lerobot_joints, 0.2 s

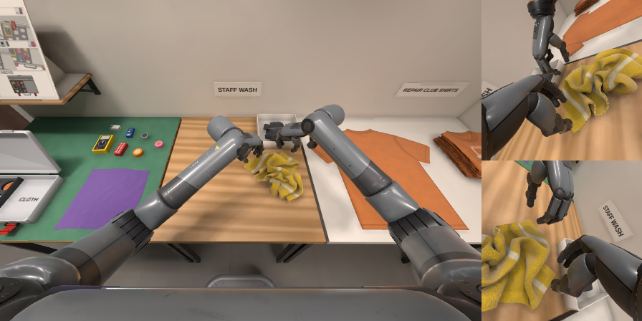R joints 28 39 -27 95 56 -67 -25, 620 -191 878, 6 -10 -99, 58 81 -5, 36, tips 17 21 123, 26 73 125, 6 73 125, -13 40 67. L joints 30 15 -39 96 33 -68 -2, 568 -43 878, 2 -2 -100, -61 79 -3, 36, tips 17 -21 124, 26 -73 125, 6 -73 124, -15 -73 121. Torso joints 689. Base. Head 0 53. Camera 125 0 1436, 61 0 -80, 0 -100 0
{"right_j1.pos": 27.6, "right_j2.pos": 38.5, "right_j3.pos": -26.6, "right_j4.pos": 94.8, "right_j5.pos": 55.7, "right_j6.pos": -67.3, "right_j7.pos": -25.2, "right_grip.pos": 38, "right_thumb_x.pos": 17.1, "right_thumb_y.pos": 20.6, "right_thumb_z.pos": 123.3, "right_index_x.pos": 25.9, "right_index_y.pos": 73.2, "right_index_z.pos": 124.7, "right_middle_x.pos": 5.6, "right_middle_y.pos": 73.2, "right_middle_z.pos": 124.6, "right_ring_x.pos": -13.1, "right_ring_y.pos": 40.5, "right_ring_z.pos": 66.9, "left_j1.pos": 29.7, "left_j2.pos": 15.1, "left_j3.pos": -39.4, "left_j4.pos": 96.0, "left_j5.pos": 32.7, "left_j6.pos": -67.9, "left_j7.pos": -1.6, "left_grip.pos": 37, "left_thumb_x.pos": 16.6, "left_thumb_y.pos": -20.5, "left_thumb_z.pos": 123.5, "left_index_x.pos": 25.9, "left_index_y.pos": -72.6, "left_index_z.pos": 124.7, "left_middle_x.pos": 5.6, "left_middle_y.pos": -73.0, "left_middle_z.pos": 124.3, "left_ring_x.pos": -14.9, "left_ring_y.pos": -73.4, "left_ring_z.pos": 121.1, "t1.pos": 688.9, "forward.pos": 0.0, "left.pos": 0.0, "turn_left.pos": 0.0, "pan.pos": 0.0, "tilt.pos": 52.7}

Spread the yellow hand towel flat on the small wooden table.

{"right_j1.pos": 27.1, "right_j2.pos": 37.4, "right_j3.pos": -27.1, "right_j4.pos": 92.0, "right_j5.pos": 56.2, "right_j6.pos": -64.8, "right_j7.pos": -27.3, "right_grip.pos": 38, "right_thumb_x.pos": 17.2, "right_thumb_y.pos": 20.4, "right_thumb_z.pos": 123.4, "right_index_x.pos": 25.8, "right_index_y.pos": 73.3, "right_index_z.pos": 124.6, "right_middle_x.pos": 5.6, "right_middle_y.pos": 73.2, "right_middle_z.pos": 125.0, "right_ring_x.pos": -13.1, "right_ring_y.pos": 40.8, "right_ring_z.pos": 66.6, "left_j1.pos": 28.6, "left_j2.pos": 15.0, "left_j3.pos": -40.2, "left_j4.pos": 94.2, "left_j5.pos": 32.2, "left_j6.pos": -65.4, "left_j7.pos": -2.5, "left_grip.pos": 37, "left_thumb_x.pos": 16.7, "left_thumb_y.pos": -20.1, "left_thumb_z.pos": 123.5, "left_index_x.pos": 25.9, "left_index_y.pos": -73.1, "left_index_z.pos": 125.5, "left_middle_x.pos": 5.6, "left_middle_y.pos": -72.6, "left_middle_z.pos": 124.3, "left_ring_x.pos": -15.1, "left_ring_y.pos": -73.7, "left_ring_z.pos": 121.1, "t1.pos": 688.9, "forward.pos": 0.0, "left.pos": 0.0, "turn_left.pos": 0.0, "pan.pos": 0.0, "tilt.pos": 52.7}
